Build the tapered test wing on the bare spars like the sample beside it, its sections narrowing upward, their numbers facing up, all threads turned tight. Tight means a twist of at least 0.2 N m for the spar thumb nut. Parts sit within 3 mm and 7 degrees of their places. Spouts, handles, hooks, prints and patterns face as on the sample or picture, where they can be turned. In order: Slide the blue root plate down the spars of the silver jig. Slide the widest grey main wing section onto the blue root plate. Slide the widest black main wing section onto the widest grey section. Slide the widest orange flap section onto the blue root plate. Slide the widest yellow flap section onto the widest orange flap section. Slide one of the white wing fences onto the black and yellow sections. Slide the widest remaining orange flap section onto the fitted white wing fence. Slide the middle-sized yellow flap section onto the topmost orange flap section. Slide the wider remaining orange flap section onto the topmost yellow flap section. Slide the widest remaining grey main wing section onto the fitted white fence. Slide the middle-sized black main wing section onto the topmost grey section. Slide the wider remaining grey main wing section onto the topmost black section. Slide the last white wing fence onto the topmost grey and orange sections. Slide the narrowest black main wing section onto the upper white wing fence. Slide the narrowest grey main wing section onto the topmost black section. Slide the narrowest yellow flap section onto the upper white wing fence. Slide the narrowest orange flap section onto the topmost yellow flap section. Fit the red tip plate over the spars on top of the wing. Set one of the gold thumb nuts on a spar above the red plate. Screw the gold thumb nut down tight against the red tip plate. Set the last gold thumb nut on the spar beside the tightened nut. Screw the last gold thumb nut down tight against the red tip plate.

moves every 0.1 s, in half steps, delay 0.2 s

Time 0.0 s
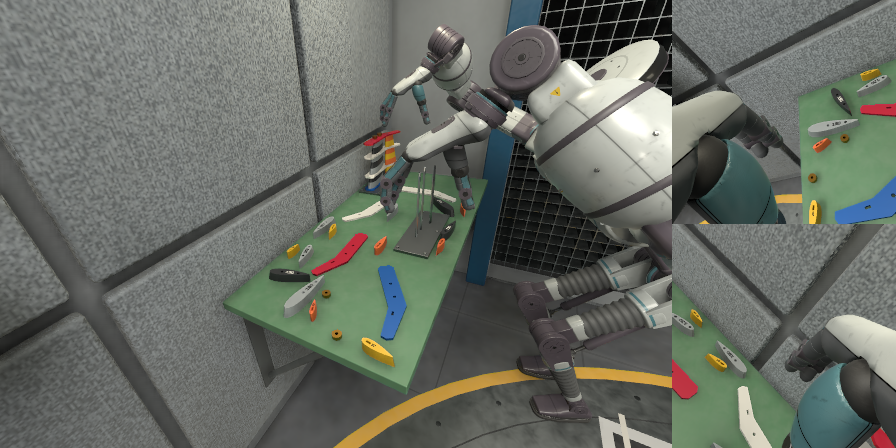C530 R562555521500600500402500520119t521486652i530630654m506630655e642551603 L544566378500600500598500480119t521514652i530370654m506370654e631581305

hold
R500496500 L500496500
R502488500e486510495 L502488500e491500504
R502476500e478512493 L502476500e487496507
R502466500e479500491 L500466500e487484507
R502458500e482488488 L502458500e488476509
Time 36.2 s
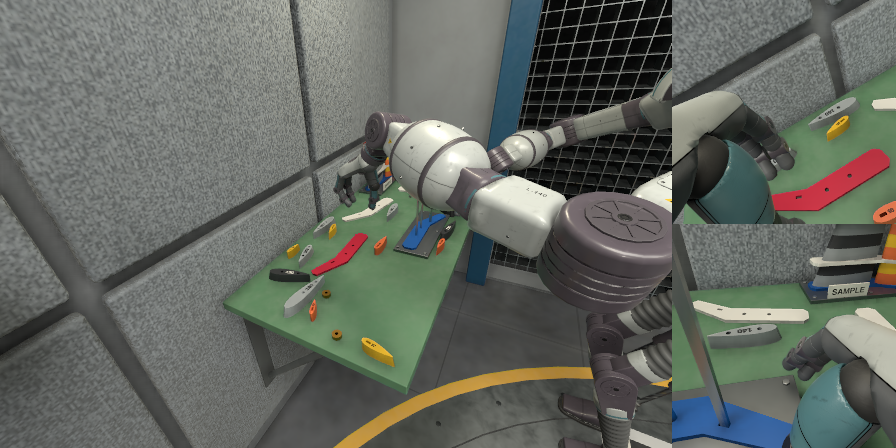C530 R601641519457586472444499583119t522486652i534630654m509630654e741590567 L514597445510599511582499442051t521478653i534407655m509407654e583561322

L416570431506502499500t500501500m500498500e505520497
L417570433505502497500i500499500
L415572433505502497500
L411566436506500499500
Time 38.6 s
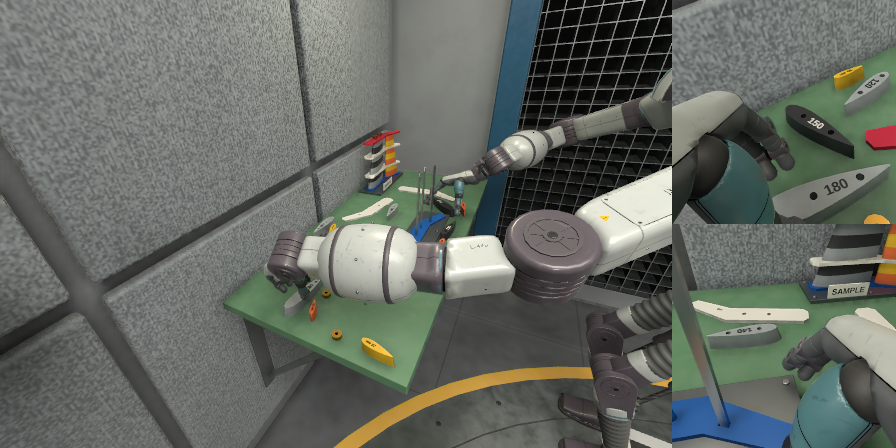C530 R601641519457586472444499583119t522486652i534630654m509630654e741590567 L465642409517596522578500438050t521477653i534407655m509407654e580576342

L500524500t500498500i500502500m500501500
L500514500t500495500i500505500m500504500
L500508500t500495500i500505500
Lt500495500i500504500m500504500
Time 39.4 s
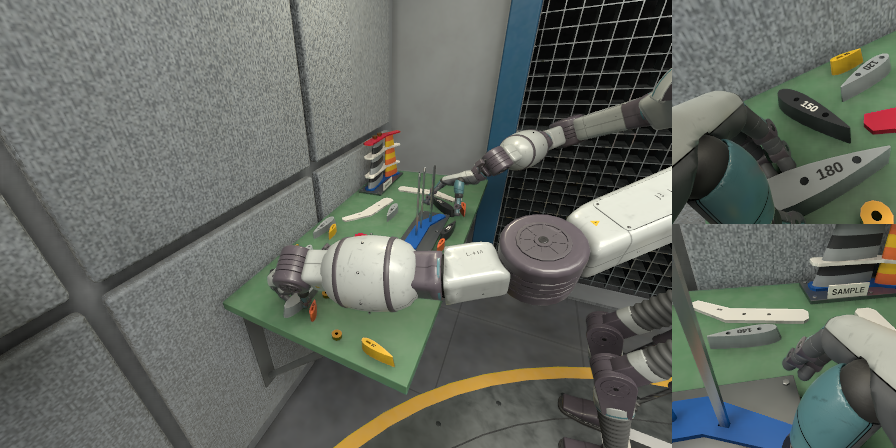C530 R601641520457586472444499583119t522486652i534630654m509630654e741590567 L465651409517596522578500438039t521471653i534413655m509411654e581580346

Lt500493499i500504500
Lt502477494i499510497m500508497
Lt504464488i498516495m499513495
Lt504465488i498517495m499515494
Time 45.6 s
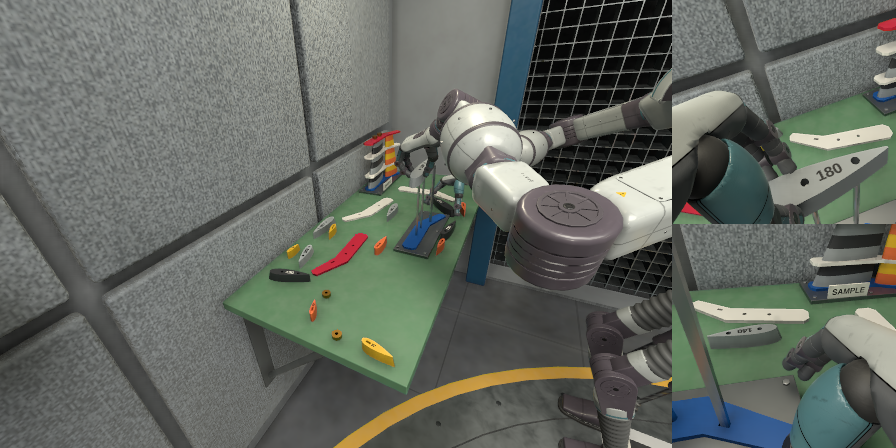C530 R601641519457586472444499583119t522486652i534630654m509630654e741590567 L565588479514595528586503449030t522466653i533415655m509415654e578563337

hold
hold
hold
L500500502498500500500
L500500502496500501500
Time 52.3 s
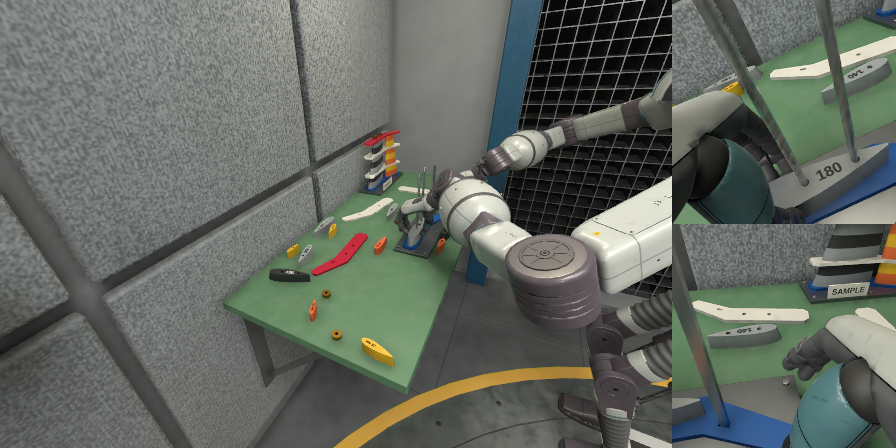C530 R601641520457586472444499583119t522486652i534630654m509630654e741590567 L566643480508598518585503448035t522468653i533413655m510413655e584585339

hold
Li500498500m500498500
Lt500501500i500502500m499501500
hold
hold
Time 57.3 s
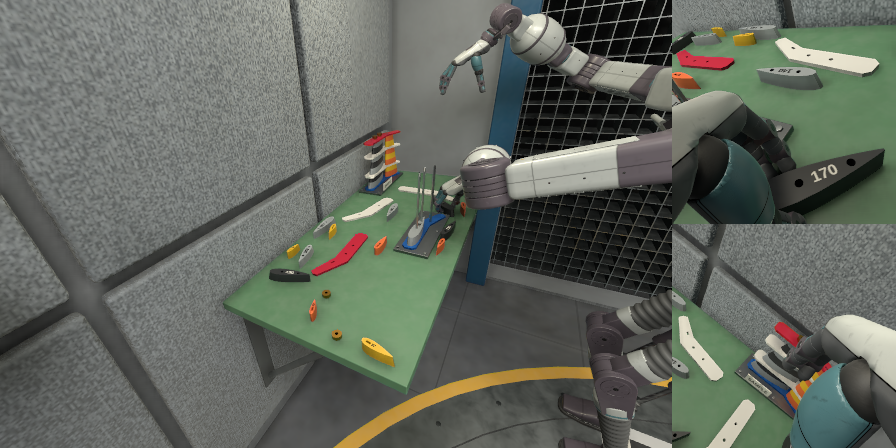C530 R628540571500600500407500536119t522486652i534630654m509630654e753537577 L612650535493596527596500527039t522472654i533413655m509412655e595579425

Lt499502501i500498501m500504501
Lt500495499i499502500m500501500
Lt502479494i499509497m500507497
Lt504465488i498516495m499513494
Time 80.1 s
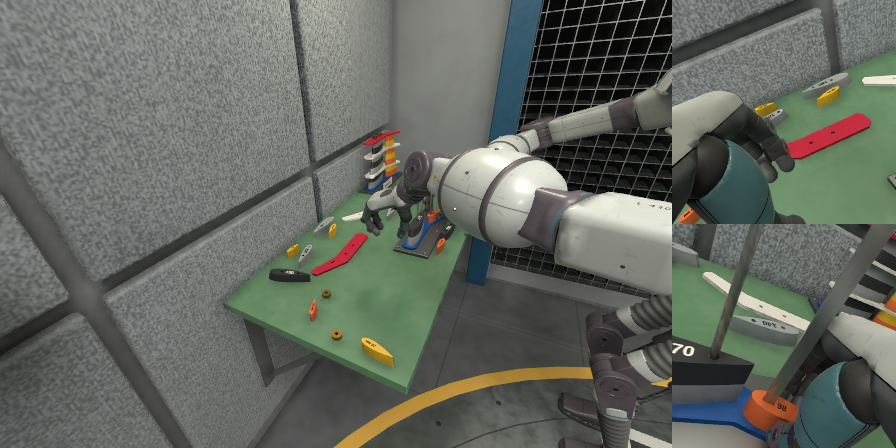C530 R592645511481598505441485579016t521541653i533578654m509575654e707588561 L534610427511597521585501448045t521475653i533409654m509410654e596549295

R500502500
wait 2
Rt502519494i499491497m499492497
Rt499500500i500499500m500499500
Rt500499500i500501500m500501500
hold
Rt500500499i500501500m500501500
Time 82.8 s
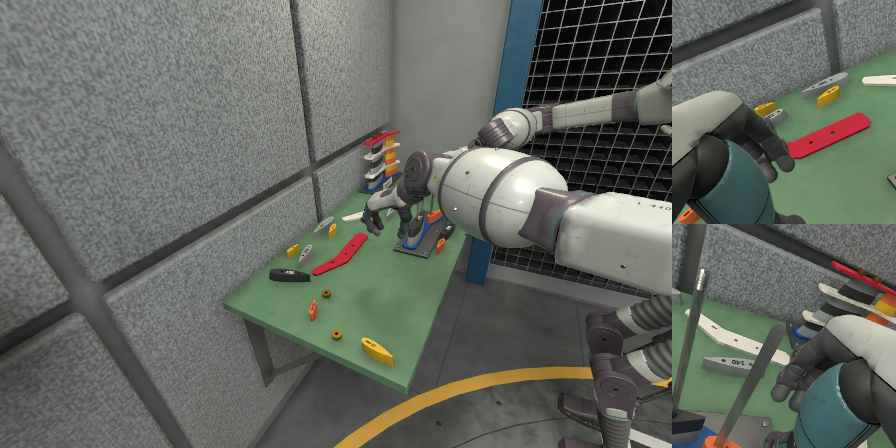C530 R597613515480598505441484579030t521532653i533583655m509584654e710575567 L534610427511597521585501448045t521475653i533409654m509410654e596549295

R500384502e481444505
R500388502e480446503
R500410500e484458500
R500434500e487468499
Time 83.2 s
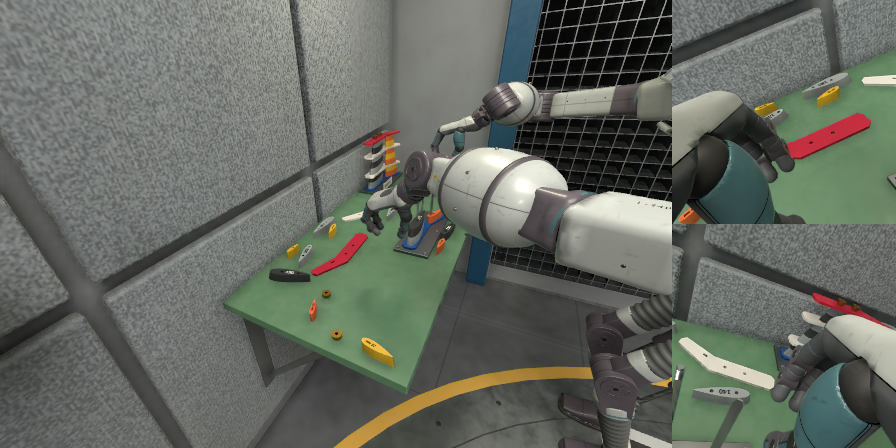C530 R597588515480598505441484579030t521532653i533583655m509584654e707563568 L534610427511597521585501448045t521475653i533409654m509410654e596549295

R502464500e492480500
R500482500
hold
hold
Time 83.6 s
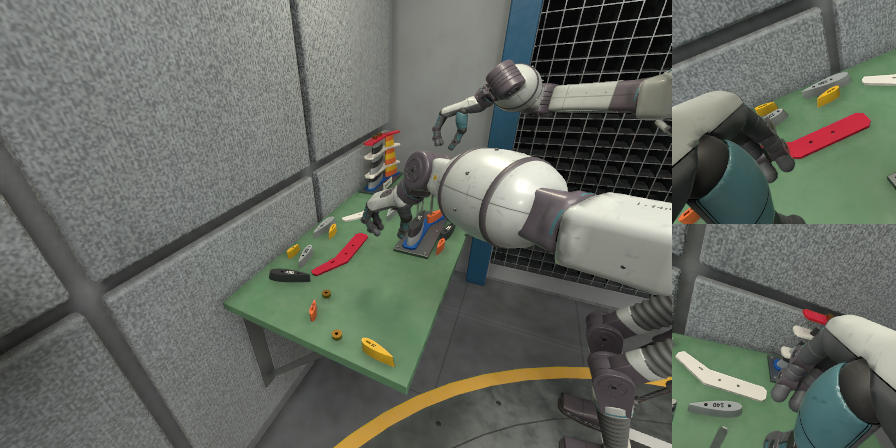C530 R597576515481598505441484579030t521532653i533583655m509584654e704556568 L534610427511597521585501448045t521475653i533409654m509410654e596549295

hold
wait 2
B500502501
B501505502
B502509504
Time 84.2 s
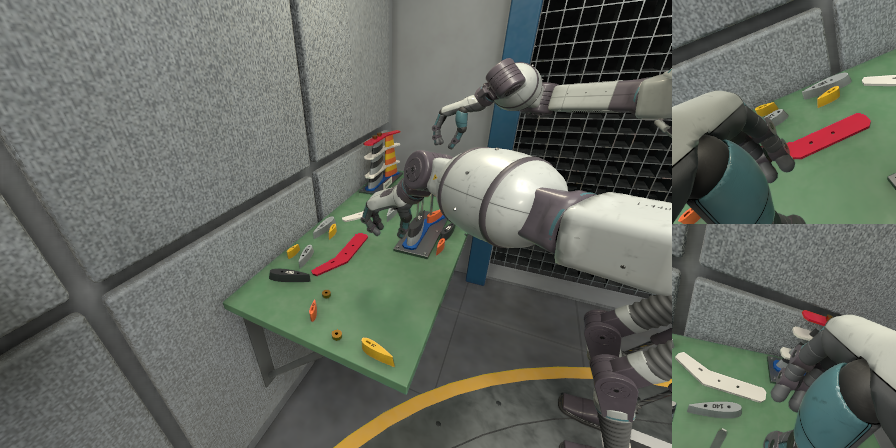C530 R597575515481598505441484579030t521532653i533583655m509584654e704555568 L534610427511597521585501448045t521475653i533409654m509410654e596549295

B503513506
B504517507
B504520508
B504523510
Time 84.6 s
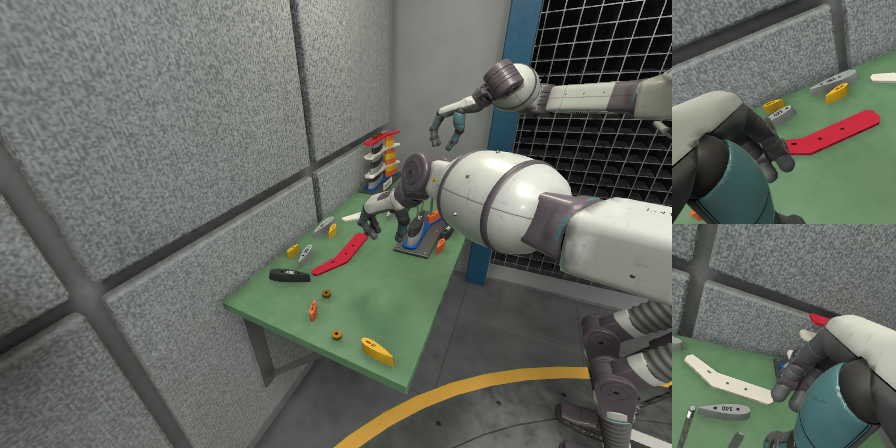C530 R593575510480598504439484578030t521532653i533583655m509584654e699555565 L531610421511597521586501449045t521475653i533409654m509410654e595549291

B505526511
B506529512
B507531513
B507533515
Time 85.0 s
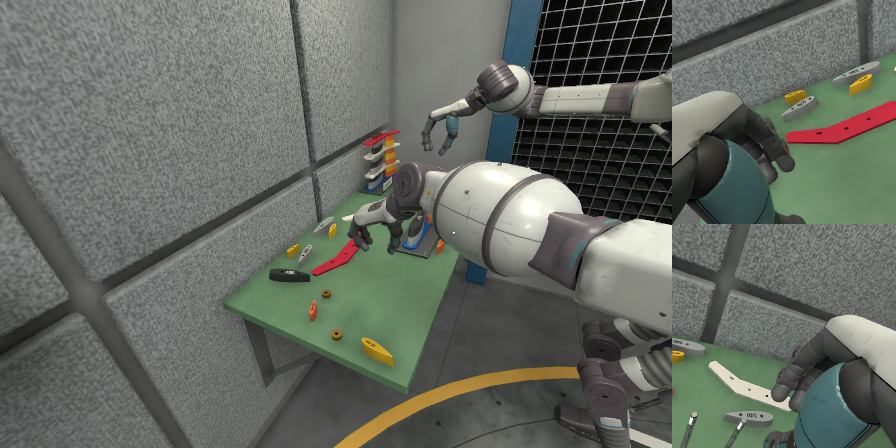C530 R582575498480598504437484576030t521532653i533583655m509584654e688555557 L523610407510597522587502451045t521475653i533409654m509410654e591549280

R500500500 B507535515
B507537516
B507538516
B507538516
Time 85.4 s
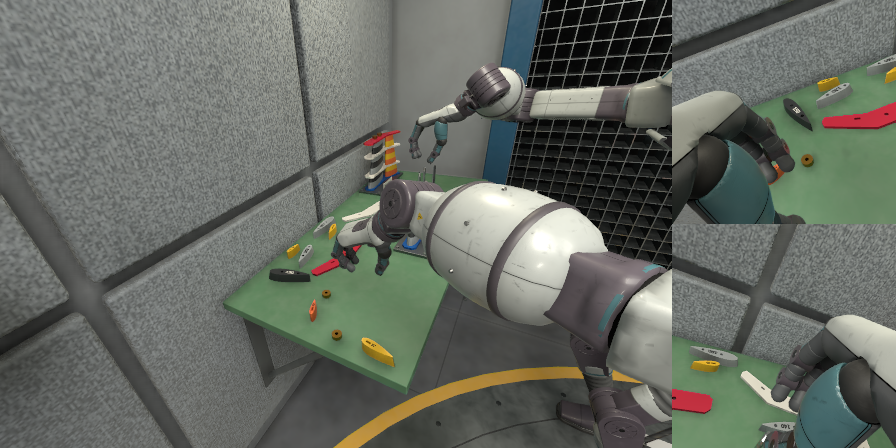C530 R568575480480598503434484573030t521532653i533583655m509584654e672555544 L513610387509597522589501455045t521475653i533409654m509410654e587549263

B508539516
B508539517
B508539517
B507538516
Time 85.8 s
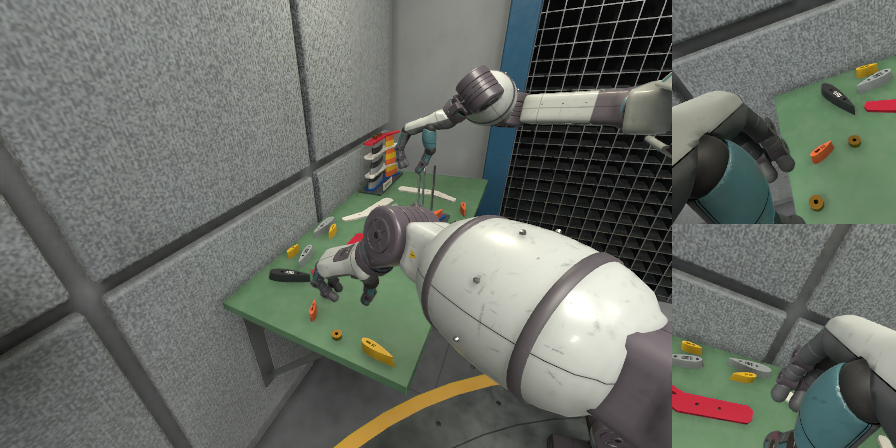C530 R553575459480598502430484570030t521532653i533583655m509584654e654555528 L503610363508597523592502460045t521475653i533409654m509410654e583549243

B507537516
B507535515
B507533514
B506531513
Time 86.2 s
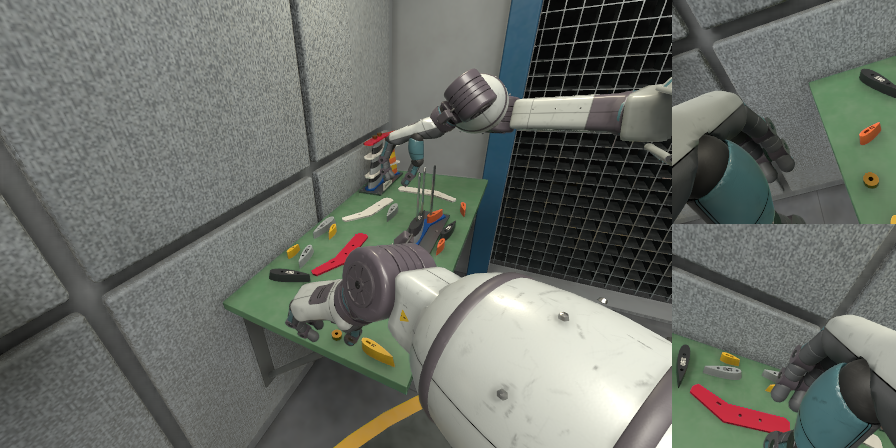C530 R540575437480598501427484566030t521532653i533583655m509584654e636555511 L494610339507597523593501465045t521475653i533409654m509410654e580549223

B506529513
B506526512
B505523510
B504520508
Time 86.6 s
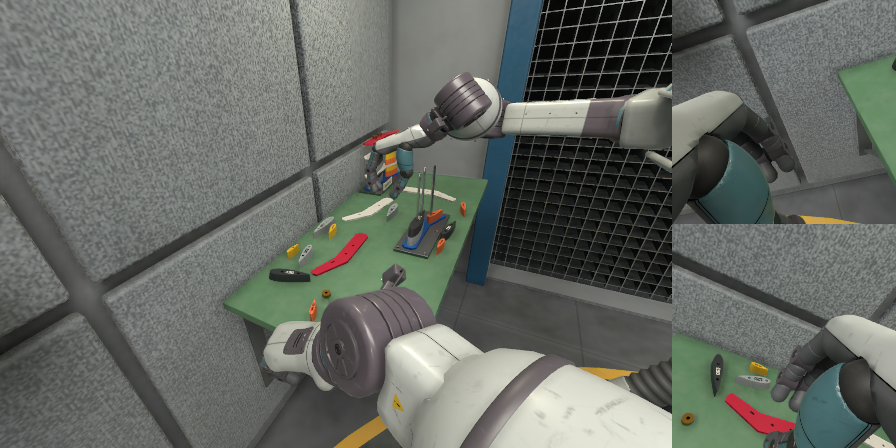C530 R529575419480598500424484564030t521532653i533583655m509584654e623555497 L488610319506597523595501468045t521475653i533409654m509410654e578549206

B503517507
B503513506
B502509504
B501506502
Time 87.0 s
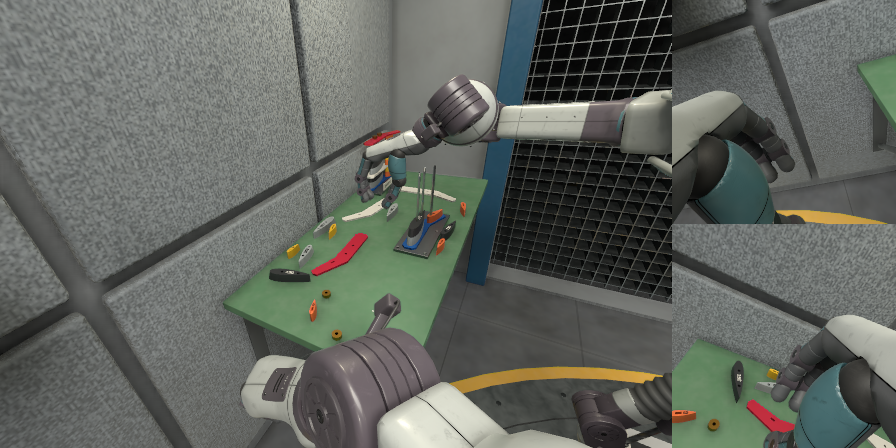C530 R523575408480598500423484562030t521532653i533583655m509584654e614555487 L484610307506597523596501471045t521475653i533409654m509410654e577549195

hold
hold
Rt500499500i501501500m500501500
R499504496500492500500t500498500i501502500m500502500
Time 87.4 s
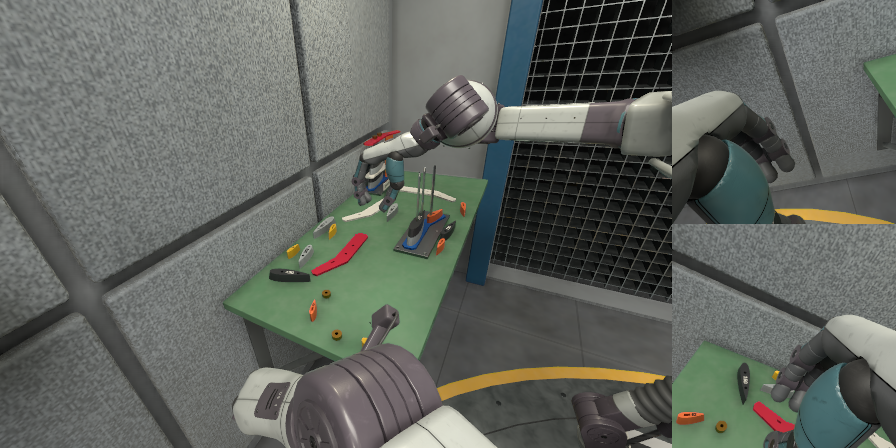C530 R522575405480598500422484561030t521532653i533583655m509584654e611555484 L483610304506597524596501471045t521475653i533409654m509410654e577549192

R499508488500482500500
R497514480498468500500
R497520474496452499500
R497524472496442499500e546514527
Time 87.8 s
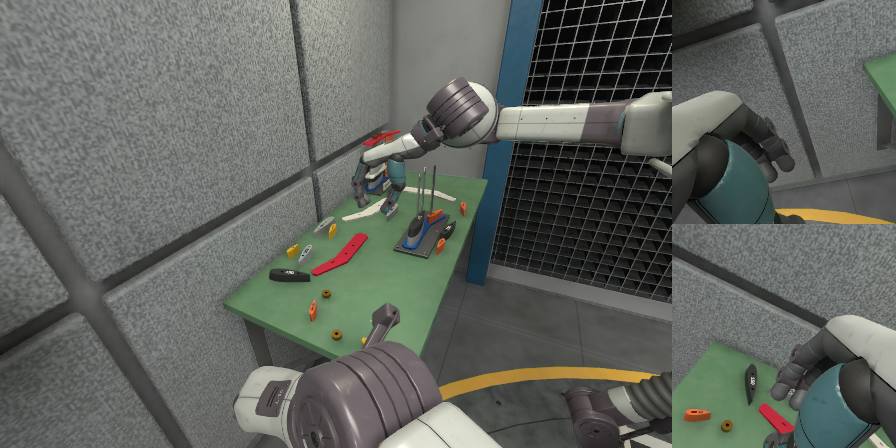C530 R522576404480598498417484554034t521531653i534585655m509585654e613556485 L483610304506597523596501471045t521475653i533409654m509410654e577549192

R496524470496436499500e546510527
R498524468496434499500e538512521
R500524467496436499500e534514518
R502520467496436499500
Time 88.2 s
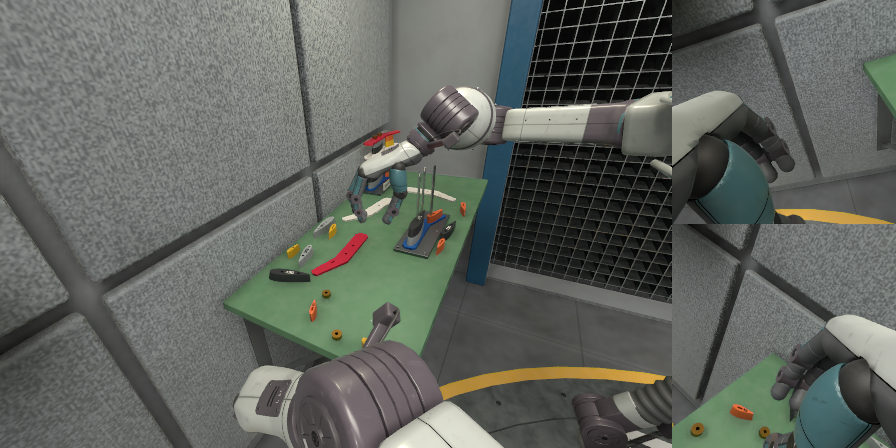C530 R521581397485598489402487514034t521531653i534585655m509585654e621558489 L484610304506597523596501471045t521475653i533409654m509410654e577549192

R502518467496434499500
R502520467495434497500
R502518467495436497500
R502516467497436497500
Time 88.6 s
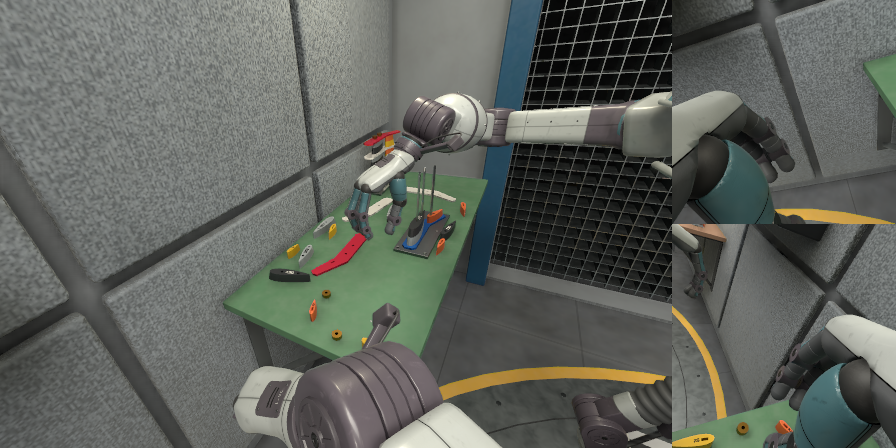C530 R522586389494598482406488467034t521531653i534585655m509585654e624561491 L483610304506597523596501471045t521475653i533409654m509410654e577549192

R502516467497434497500
R504516466497434497500
R504520468499434496500e444518459
R502524468501436496500
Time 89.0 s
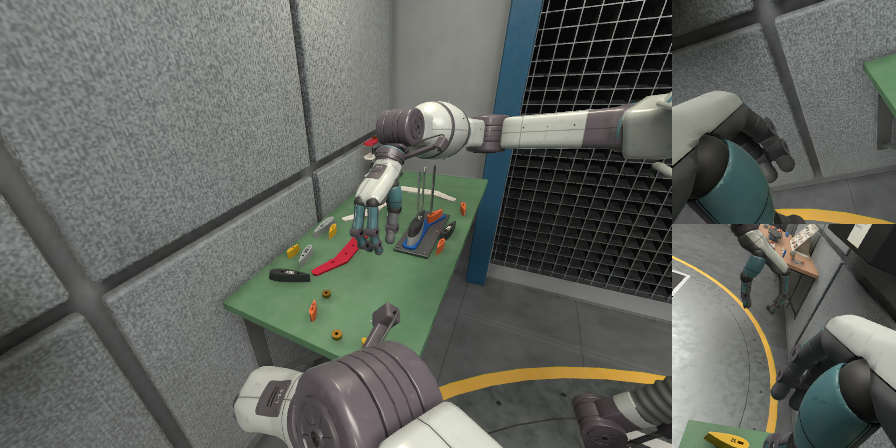C530 R523589382505598481432489427034t521531653i534585655m509585654e619564487 L483610304506597523596501471045t521475653i533409654m509410654e577549192

R501524471501436496500
R499526473501434496500
R500528475503434495500
R500530475503436497500e433502431
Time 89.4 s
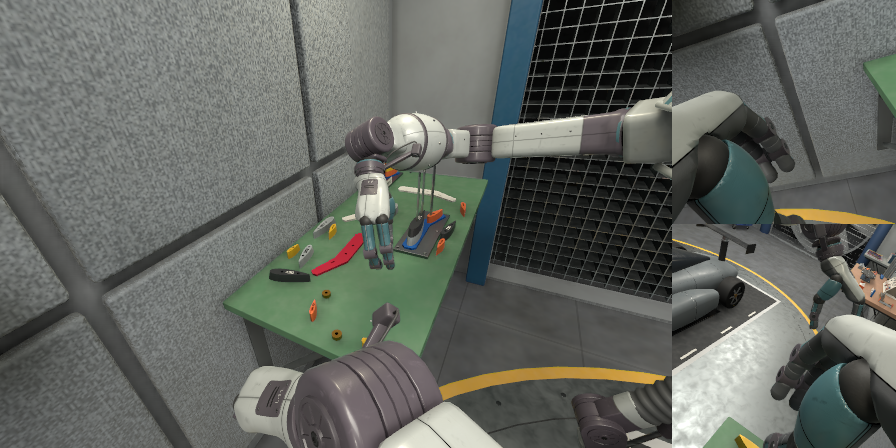C530 R524594376515598486474490404034t521531653i534585655m509586654e607569477 L483610304506597523596501471045t521475653i533409654m509410654e577549192

R498530478503436497500e434498428
R499530480503434497500e435496424
R499532480505434497500
R499532480506436499500
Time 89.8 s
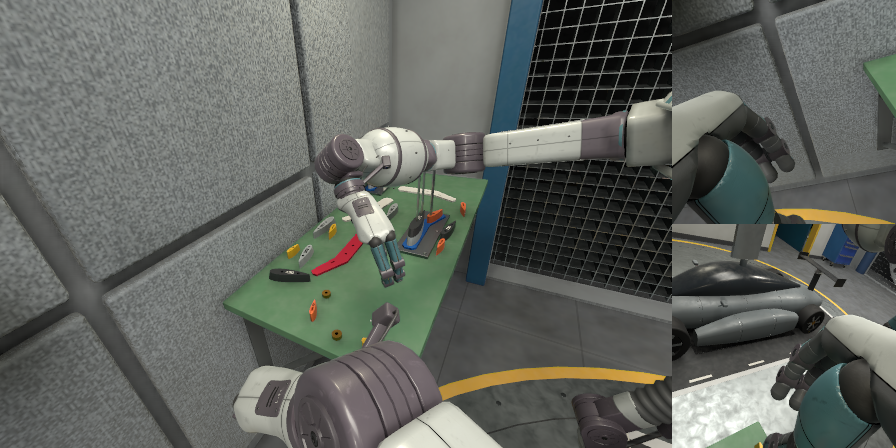C530 R524600372521598496521492403034t521531653i534585655m509586654e593571463 L483610304506597523596501471045t521475653i533409654m509410654e577549192

R499534482506436499500e448478427
R500534484506434500500e449444437
R500530484506434500500e452424440
R500532485504436501500e455422439
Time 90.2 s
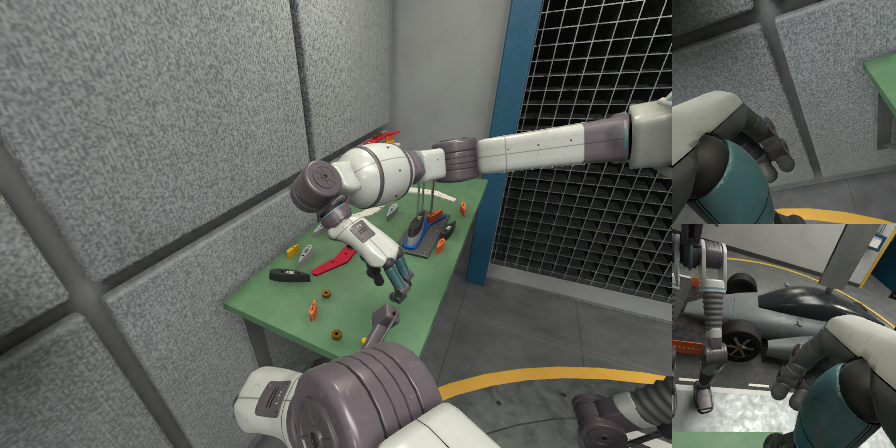C530 R524608369521597509564493423034t521531653i534585655m509586654e581570447 L483610304506597523596501471045t521475653i533409654m509410654e577549192

R498532486504436501500e461422436
R499534488505436503500e465422435
R499536488505436503500e470424433
R499534490503436503500e476442438
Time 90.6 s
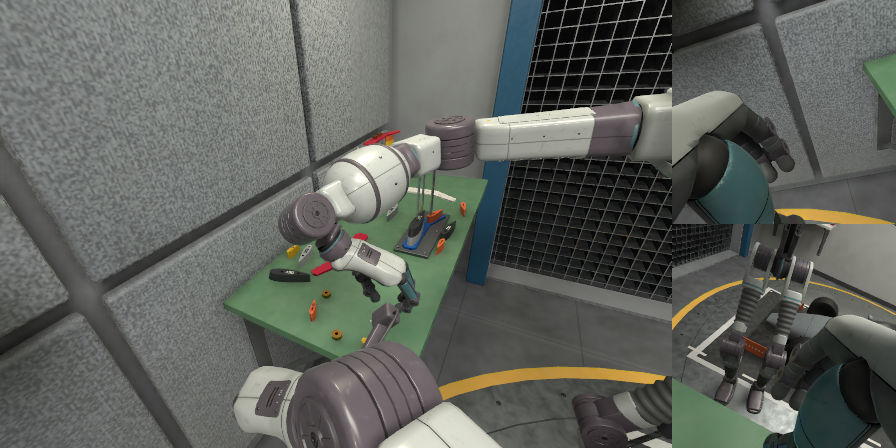C530 R523615366513597519592495462034t521531653i534585655m509586654e571553434 L483610304506597523596501471045t521475653i533409654m509410654e577549192

R499534490503436503500e482466447
R501538489503436503500e485468450
R499538490503436503500e489470457
R499538488503436503500e494482469
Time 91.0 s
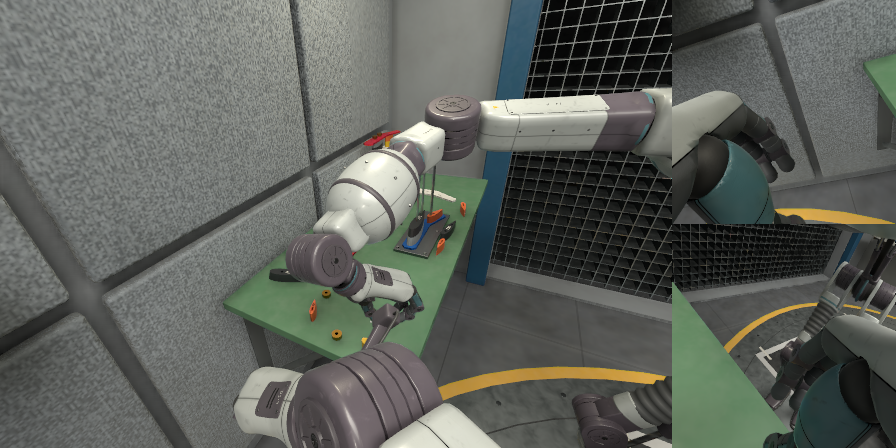C530 R523623364500597525600497509034t521531653i534585655m509586654e566542421 L483610304506597523596501471045t521475653i533409654m509410654e577549192

R501542487501436504500e494494477
R499538490501442504500e496496483
R500534492501450504500e498498490
R500526492500462502500e501496496
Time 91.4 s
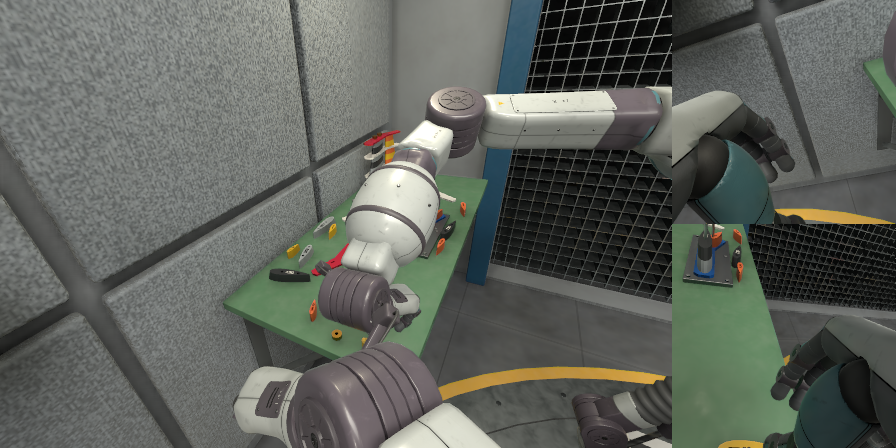C530 R522632362487596523584499554034t521531653i534585655m509586654e564537414 L483610304506597523596501471045t521475653i533409654m509410654e577549192

R501522496500472502500
R499512496499484502500
R500508498500492500500
hold
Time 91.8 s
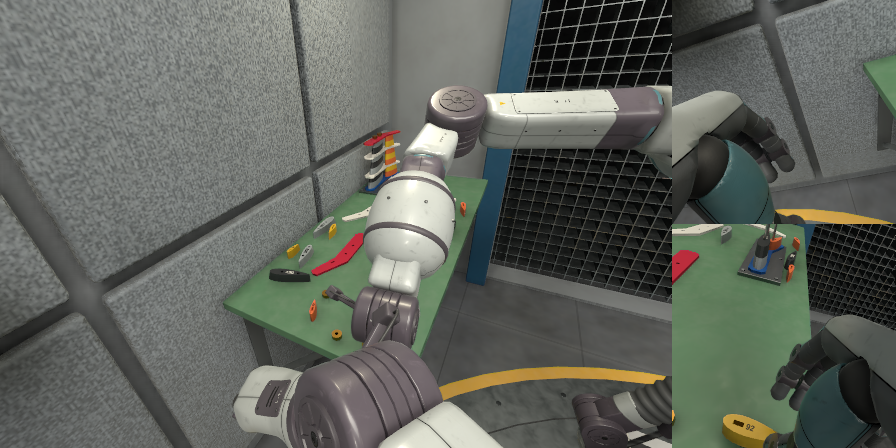C530 R521637361480596519567500574034t521531653i534585655m509586654e564537412 L483610304506597523596501471045t521475653i533409654m509410654e577549192

R500500500
hold
hold
R496506507
R489512513
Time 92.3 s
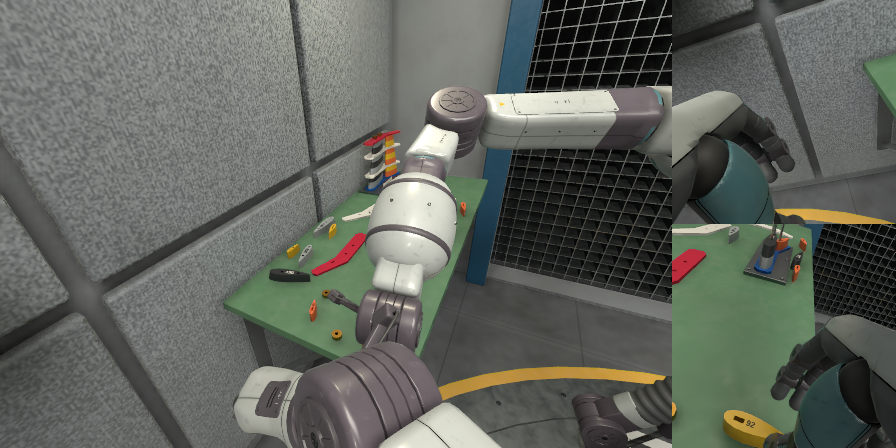C530 R521638361479596518565500576034t521531653i534585655m509586654e564537412 L483610304506597523596501471045t521475653i533409654m509410654e577549192

R482522519498500500500
R478530520
R484538517
R492540508e498520492
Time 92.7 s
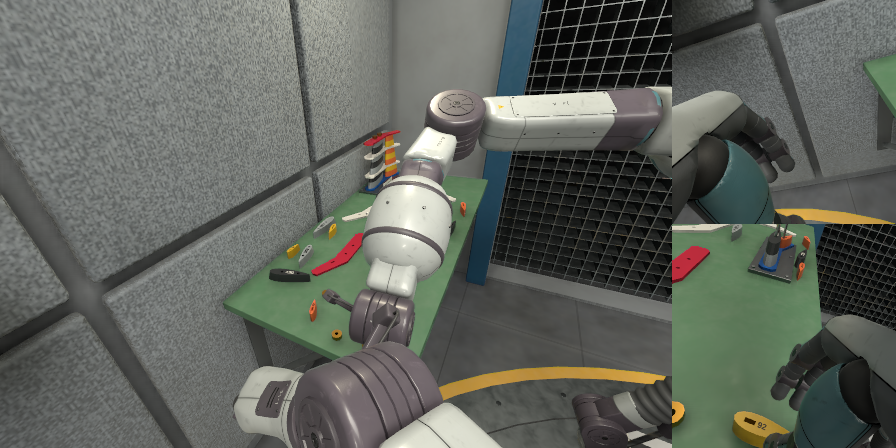C530 R518641364479596518565500576034t521531653i534585655m509586654e564539413 L483610304506597523596501471045t521475653i533409654m509410654e577549192

R496534501
R500524498t500501500i500498500m500499500
R502514500t500505500i500495500m500496500
R500508502i500495500
